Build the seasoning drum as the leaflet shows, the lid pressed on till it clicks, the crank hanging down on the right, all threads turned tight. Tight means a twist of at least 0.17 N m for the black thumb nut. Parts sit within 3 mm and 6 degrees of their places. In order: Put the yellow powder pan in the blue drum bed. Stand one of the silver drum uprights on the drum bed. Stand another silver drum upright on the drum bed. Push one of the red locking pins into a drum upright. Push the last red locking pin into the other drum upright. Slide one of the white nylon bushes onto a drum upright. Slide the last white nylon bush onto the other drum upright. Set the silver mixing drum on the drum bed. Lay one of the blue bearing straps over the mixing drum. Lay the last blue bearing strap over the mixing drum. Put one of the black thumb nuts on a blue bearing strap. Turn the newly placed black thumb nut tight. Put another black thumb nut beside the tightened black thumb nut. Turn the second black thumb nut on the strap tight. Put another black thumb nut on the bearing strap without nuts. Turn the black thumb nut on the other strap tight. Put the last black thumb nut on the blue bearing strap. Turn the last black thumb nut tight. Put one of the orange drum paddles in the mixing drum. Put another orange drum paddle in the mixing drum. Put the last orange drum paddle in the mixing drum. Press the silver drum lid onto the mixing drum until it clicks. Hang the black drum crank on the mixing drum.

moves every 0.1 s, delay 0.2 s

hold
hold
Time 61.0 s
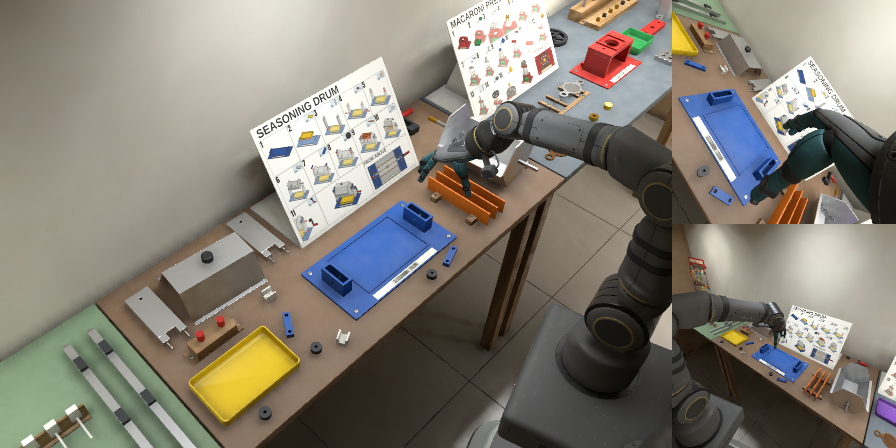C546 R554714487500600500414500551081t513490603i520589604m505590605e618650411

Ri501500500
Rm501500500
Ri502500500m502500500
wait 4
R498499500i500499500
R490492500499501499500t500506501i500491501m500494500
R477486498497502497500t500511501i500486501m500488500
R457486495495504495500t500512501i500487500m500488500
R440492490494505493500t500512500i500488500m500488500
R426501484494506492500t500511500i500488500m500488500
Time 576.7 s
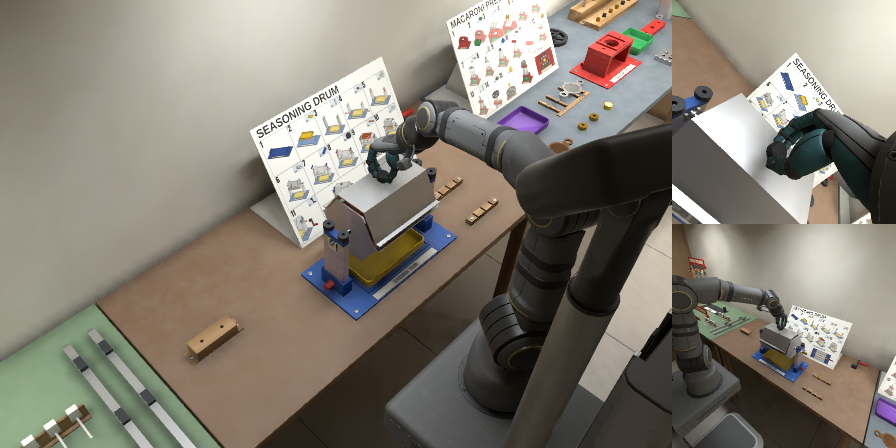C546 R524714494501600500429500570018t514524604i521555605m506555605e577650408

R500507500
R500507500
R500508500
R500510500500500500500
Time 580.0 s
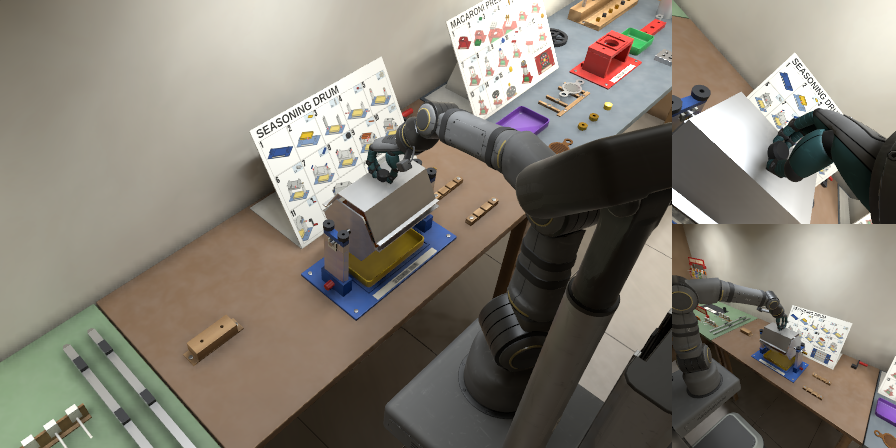C546 R523714494500600501429499570018t512522604i521553605m506552604e577651409

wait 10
R500500501
R500502501500501499500
R500503500
R500503500
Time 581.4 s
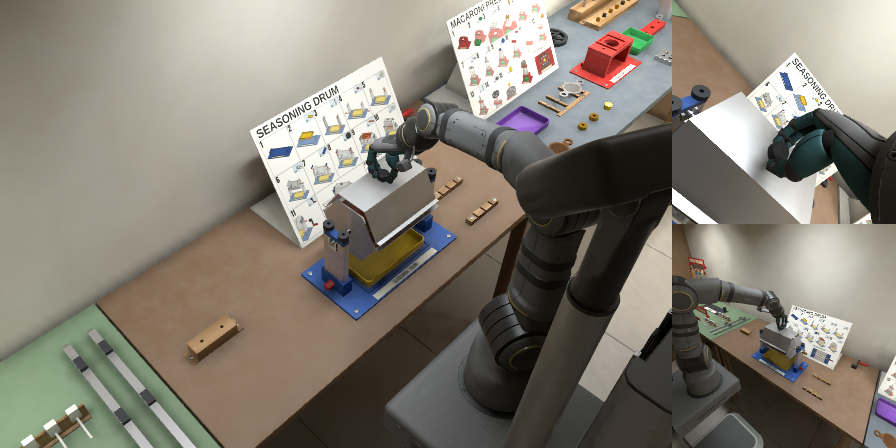C546 R523714494500600501429499570018t512522604i521553605m506552604e577651409

R500504500
R500505501
R500506501
R500507501
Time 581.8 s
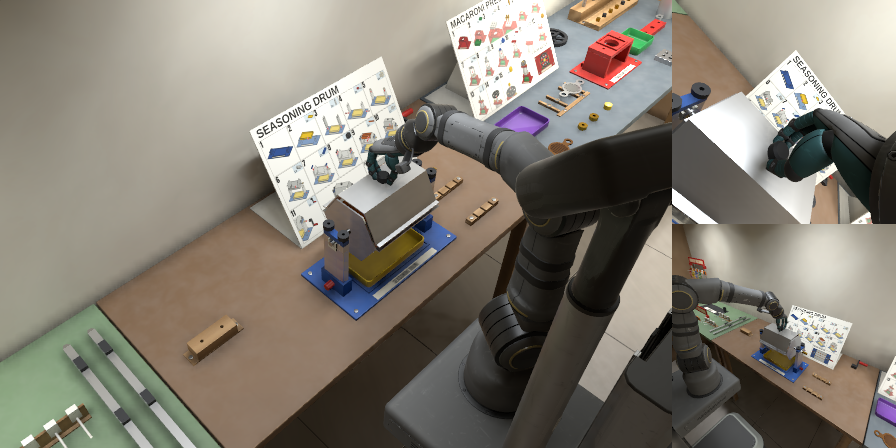C546 R524716494501600501430500571018t512522604i521553605m506552604e576650408

R499507500
R499507500
R500508500
R500510500499500499500
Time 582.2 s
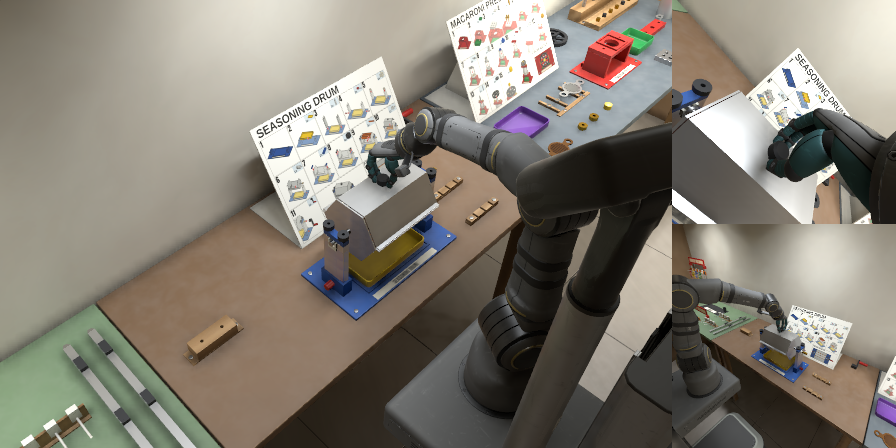C546 R523718494501600501430500571018t512522604i521553605m506552604e575650409

R500512500
R500514500t503516496
R500515500e499501503
R500500502t503512497e502500500
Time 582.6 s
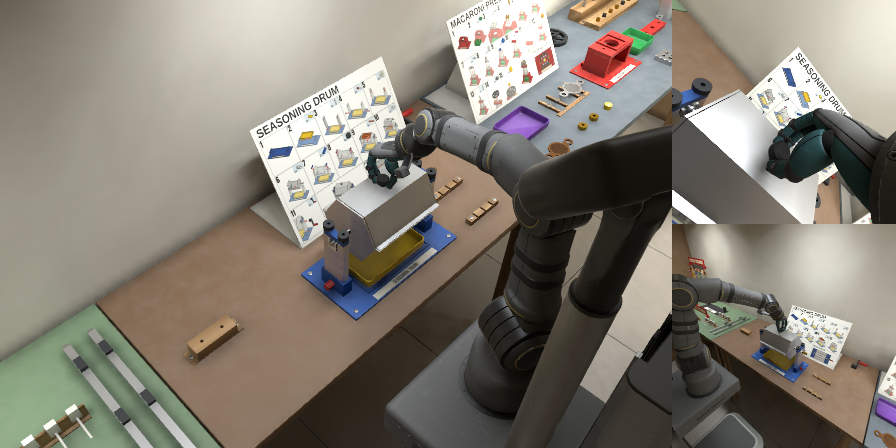C546 R523718494501600501430500571018t512521604i521552605m506551604e572650408

R500500501e504500499
R500500501500500500500t504512497e504500499
Re503500499
hold
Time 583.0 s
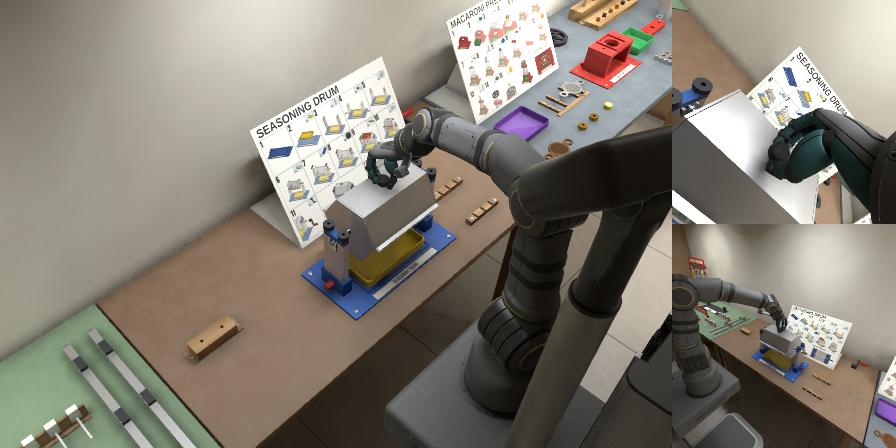C546 R523718495501600501430501571018t512520604i521552604m506550603e572650408

hold
hold
hold
R502502498501500502500
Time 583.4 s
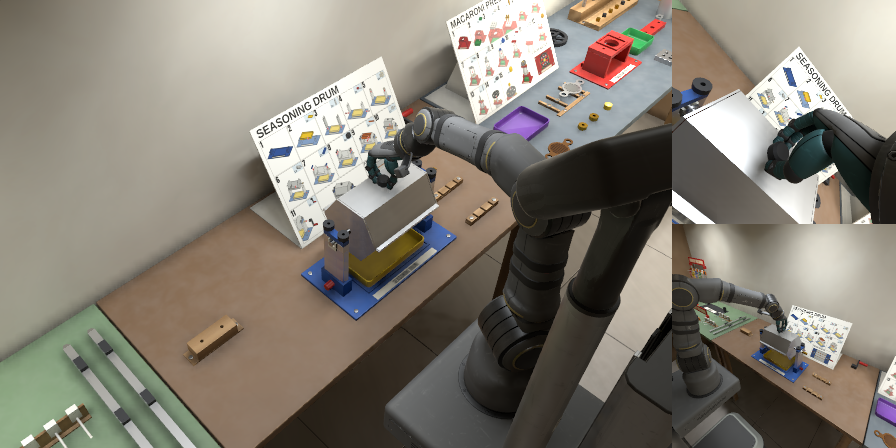C546 R523718494501600501430500571019t513520604i521552604m506550603e573650408

R504501497503500504500
R506501495506500506500
R506501494508500507500
R506501494509500508500
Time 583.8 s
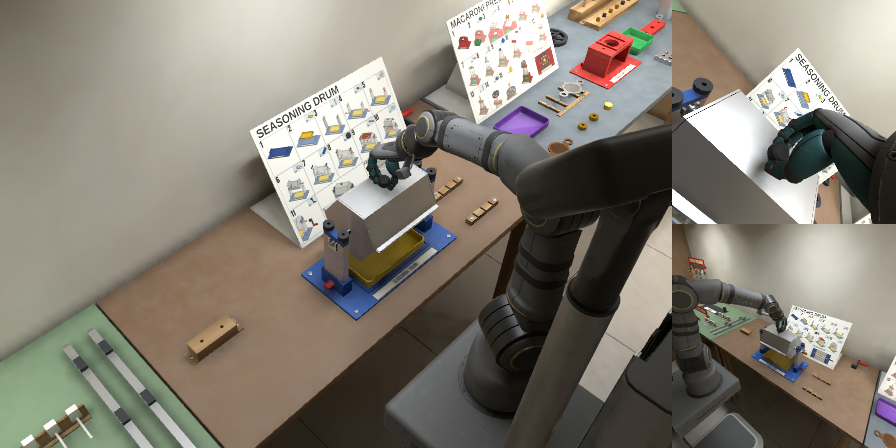C546 R524718494499600502430498571019t513520604i521552604m506550603e576650409

R505501494508500507500
R504501495506500506500
R502501497504500504500
hold
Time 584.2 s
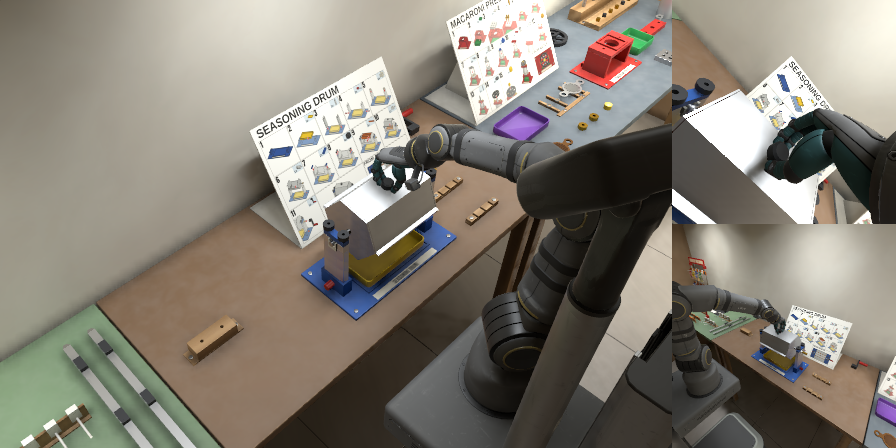C546 R525718492491599511430486570019t513519604i520552604m506550603e587652407

R500500500
hold
hold
hold
R500502501t501507499i499496499m500497499
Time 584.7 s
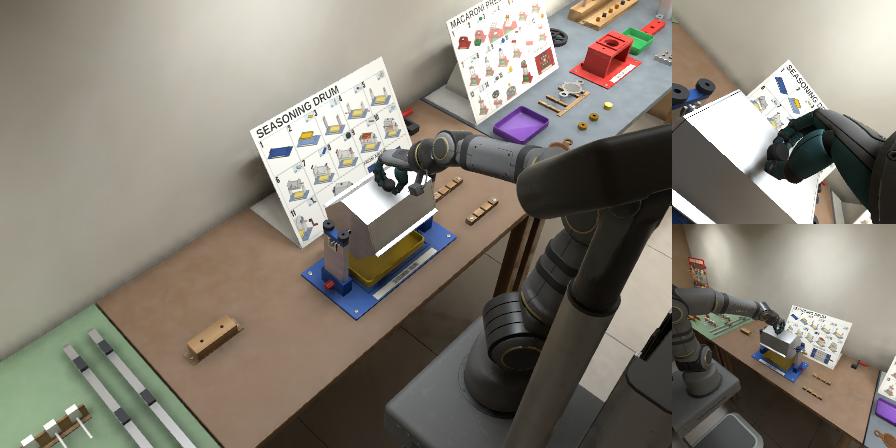C546 R526718492489598514430482570019t513519604i520552605m506550603e590653406

Rt499500500i500499500m500499500
Rt500499500i500501500m500501500
Rt500499500i500502500m500502500
R499501500t500499500i500503500m500503500
Rt500498500i500504500m500503500
Rt500494500i500512501m500512501
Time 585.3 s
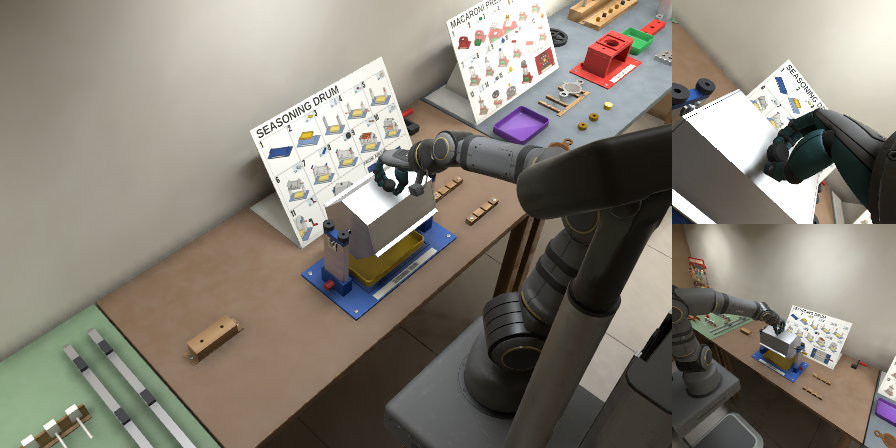C546 R526719492489598514431482570022t513517604i521552604m506551603e590653406

Ri500514501m500513501
Rt500494500i499513500m500509501
Ri499509500m500503501
Rt500496500i499506500
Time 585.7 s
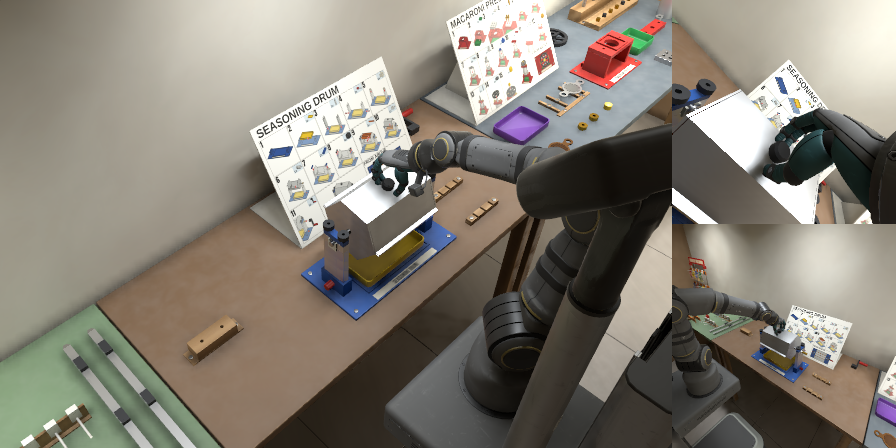C546 R526719491489598514431482570035t513514604i520562605m506562604e590653406

Ri500503500
R500501501t500502500i501500500
Rt501511499i500495500m499496499
Rt501521497i500490500m499492498
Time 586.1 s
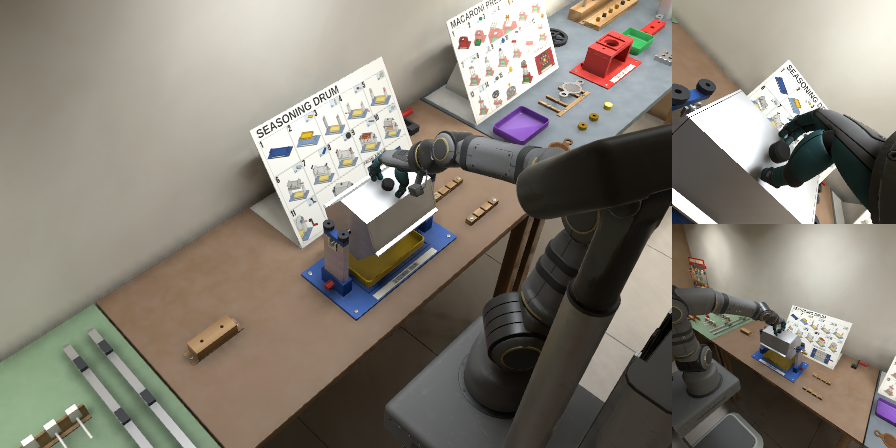C546 R526719491489598514431482570045t513510604i520571605m506565605e590653406

Rt502528493i499487498m499488496
Rt501518496i499488499m500493498
R500494501t500505500i500495500m500495500
R500481500t500499501i500498500m500497500
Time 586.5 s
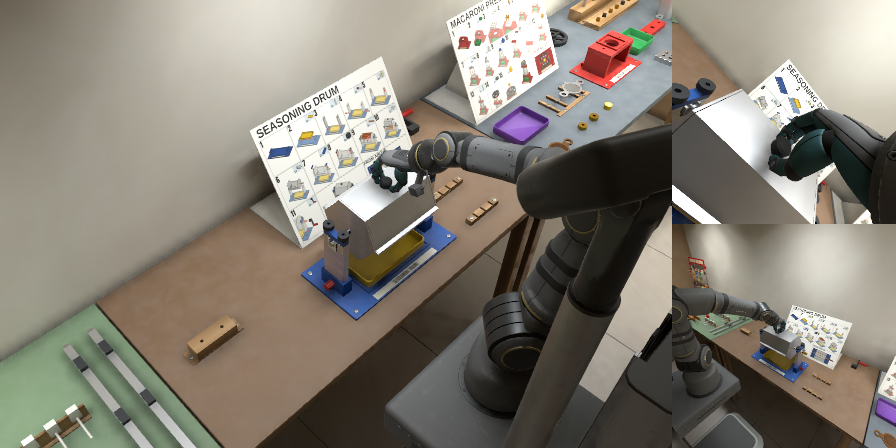C546 R526719492489598514431482570019t513528602i520561604m505559603e590653406

R508468496500503500500t500496501i500501500m500498500
R523457488500507500500t500497500i500503500m501500500
R535451487500515501500t500497501
R541448496499525502500t500490501i500503500m500507501
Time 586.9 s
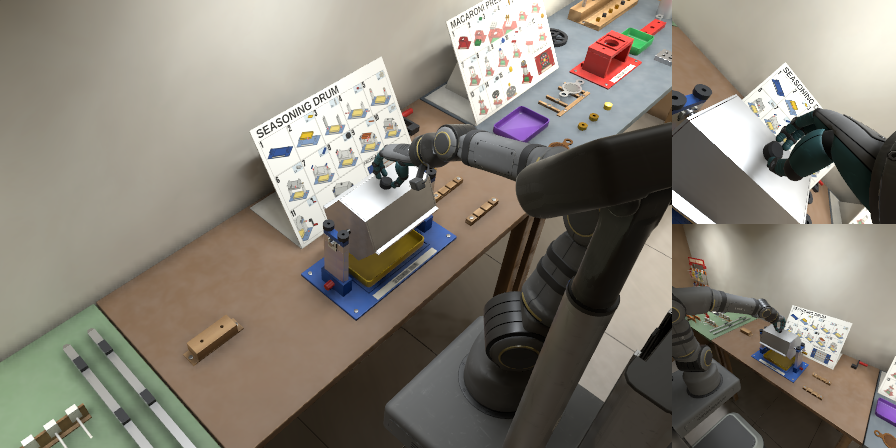C546 R527713491489598514431482570022t513524603i520561605m505557604e591653404

R535451511499532504500m500507501
R523466515499527504500
R511482513
hold
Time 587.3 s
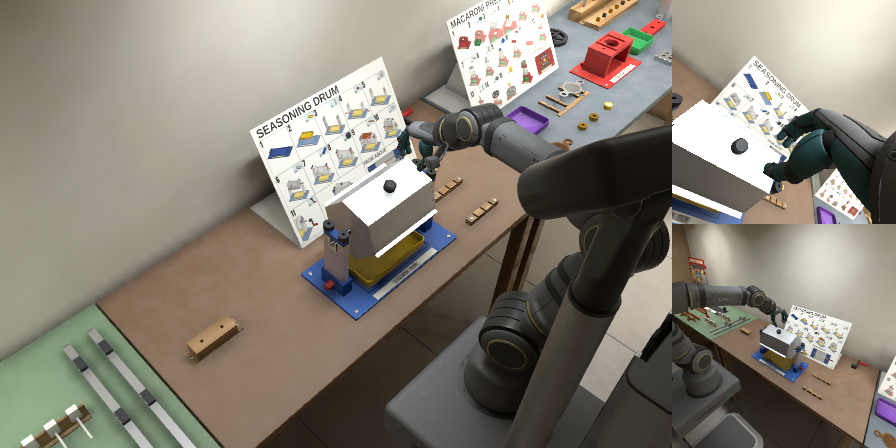C546 R538698490490598516451481585035t513516604i520564605m505563605e593654392

R501498503500503500500
hold
hold
hold
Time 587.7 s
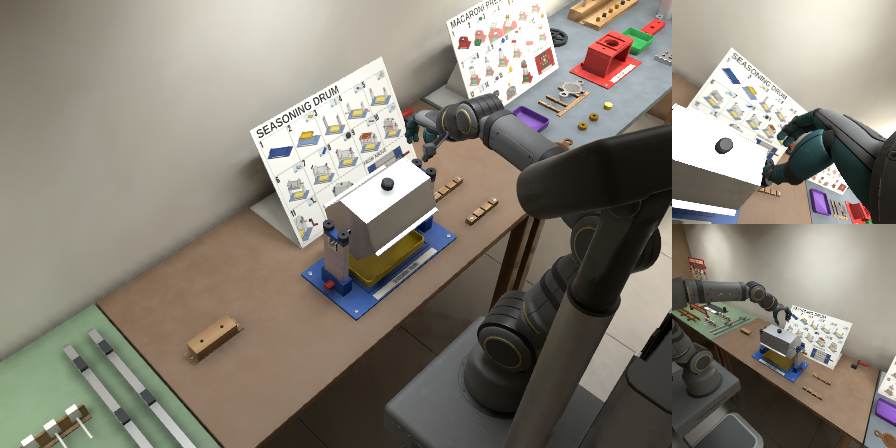C546 R540695492490598517460480590037t513514604i520564605m506564605e590653391

R497493511498503501500t500502500m500499500
R493489524497507502500t500505500i500496500m500495500
R488495544494513504500t500505500
R483507560492517505500t500505500i500496500m500495500
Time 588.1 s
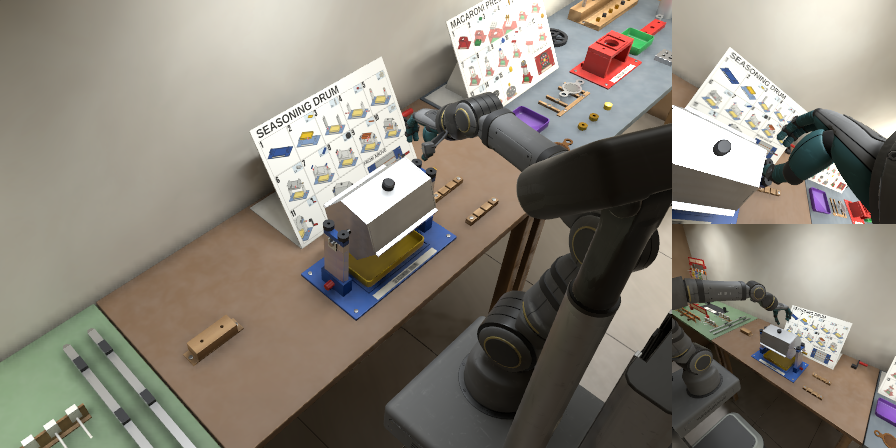C546 R540694493490598516462481590036t513515604i520564605m505564605e589653391

R481521569491521507500t500504500i500496500m500496500
R480530571491524508500i500496500
R483533564492524509500t500502499i500499500
R486531553494521508500t501510497i500496499m500495498
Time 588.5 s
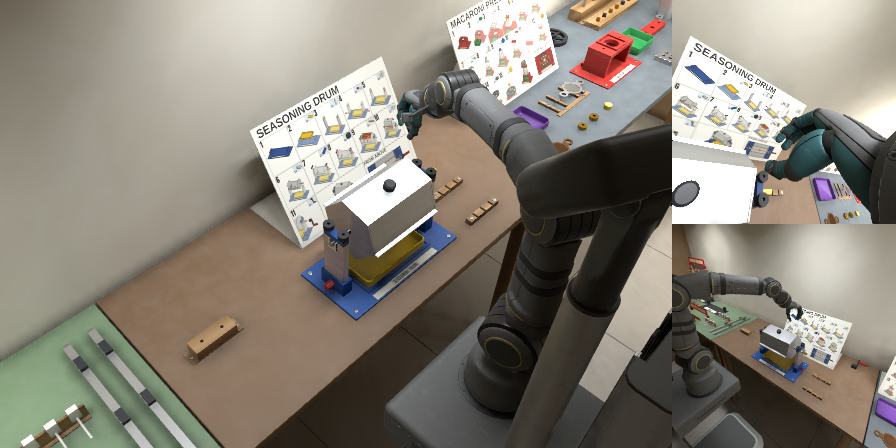C546 R535696510487599510479488597025t513521604i520559605m505557605e575650404

R492523536496515506500t500501500i500501500m500499500
Rt500506499i500497500m500497499
R499506508t499495502i500501501m500503501
Ri500500501
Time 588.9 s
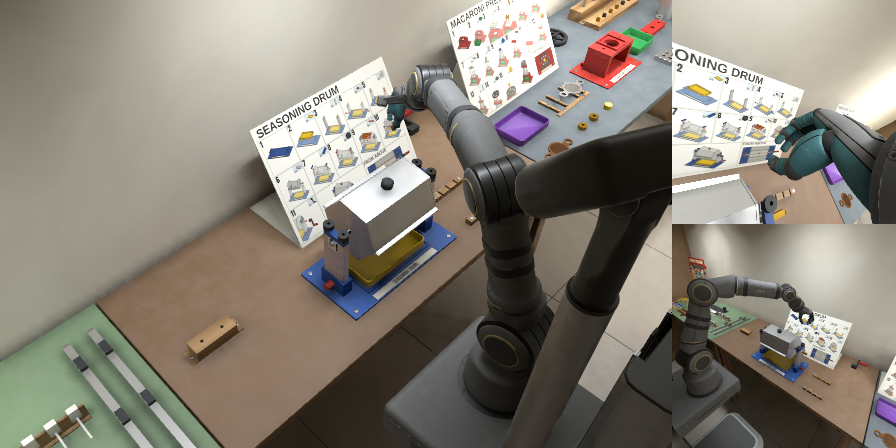C546 R531705525481598506501494600017t513526603i520557605m505554604e558654419

hold
Rt500498500
hold
B501496500
